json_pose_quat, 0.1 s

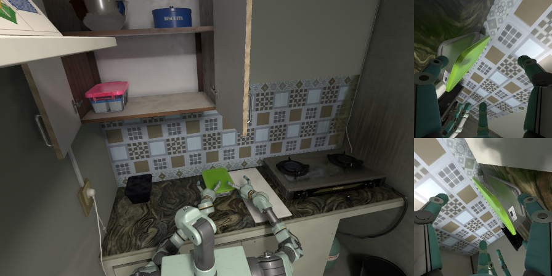R 738 -287 961, 91 35 -20, -40 80 -44, 136, tips 0 -76 147, 66 38 147, -65 38 147. L 717 -98 984, 96 -20 -20, 27 86 44, 136, tips 0 76 147, 65 -38 147, -66 -38 147. Base. Camera -379 17 1864, 90 -9 -43, -12 -99 -4
{"right": {"position": [0.738, -0.287, 0.961], "rotation": [0.632, -0.313, 0.709, -0.030], "gripper": 0.136, "thumb": [0.000, -0.076, 0.147], "index": [0.066, 0.038, 0.147], "middle": [-0.065, 0.038, 0.147]}, "left": {"position": [0.717, -0.098, 0.984], "rotation": [0.627, 0.255, 0.731, 0.083], "gripper": 0.136, "thumb": [0.000, 0.076, 0.147], "index": [0.065, -0.038, 0.147], "middle": [-0.066, -0.038, 0.147]}, "base": [0.000, 0.000, 0.000]}

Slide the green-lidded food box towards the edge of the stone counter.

{"right": {"position": [0.739, -0.287, 0.961], "rotation": [0.631, -0.312, 0.709, -0.030], "index": [0.066, 0.038, 0.146], "middle": [-0.066, 0.038, 0.146]}, "left": {"position": [0.723, -0.097, 0.961], "rotation": [0.627, 0.256, 0.731, 0.082], "thumb": [0.000, 0.075, 0.146], "index": [0.066, -0.038, 0.147]}}
